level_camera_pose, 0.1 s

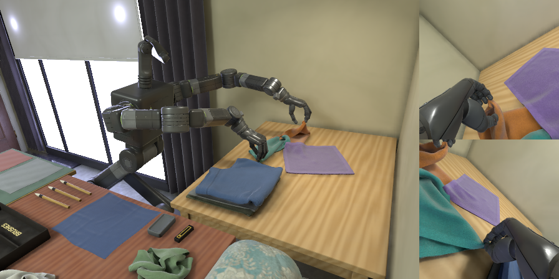R 179 588 1143, 9 100 -3, 94 -9 -33, 0, tips 16 47 121, 21 58 127, 3 54 125, -13 49 122, -28 50 109. L 420 514 1355, 21 98 -5, -95 21 23, 32, tips 15 -23 125, 21 -70 125, 4 -70 125, -12 -71 121, -28 -73 109. Base. Camera 1413, -3 40 92, 100 7 0
R545647536509600497594491467000t500500500i500500500m500500500r500500500l500500500 L605629589521598495405521523032t500500500i500500500m500500500r500500500l500500500 B500500500

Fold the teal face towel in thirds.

R545647536509600497594491466000t505532480i498472487m502489494 L603629588519598494405520524032m500499500
